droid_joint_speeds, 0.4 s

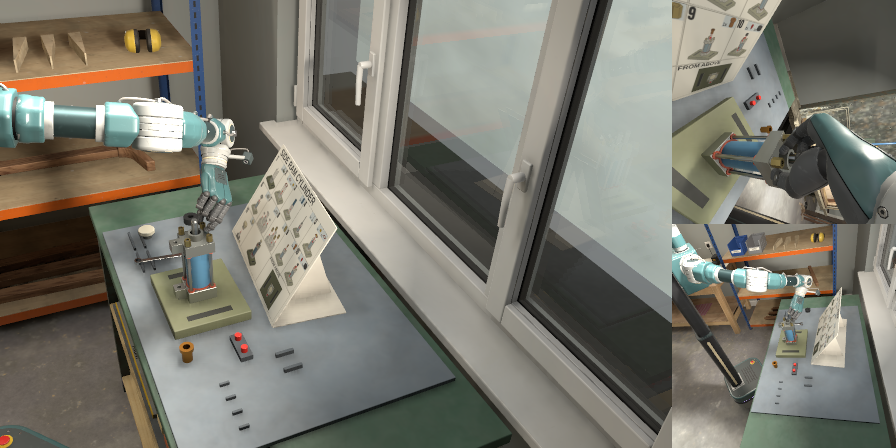R joints 79 53 -108 67 87 -111 125, 422 -425 1003, -47 28 -84, -53 -85 1, 13, tips 15 27 124, 15 65 125, 6 45 67, -10 42 58, -22 40 53. Torso joints 869. Base. Camera -696 -1204 1920, 77 31 -56, 40 -91 6

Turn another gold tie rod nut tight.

[0.06, 0.04, -0.08, 0.35, -0.35, 0.10, -0.26, 0.89, 0.000, 0.006, 0.001, -0.001, -0.003, 0.000, 0.000, -0.002, 0.009, 0.000, -0.002, 0.009, -0.001, -0.002, 0.009, 0.000, 0.000, 0.000, 0.000]
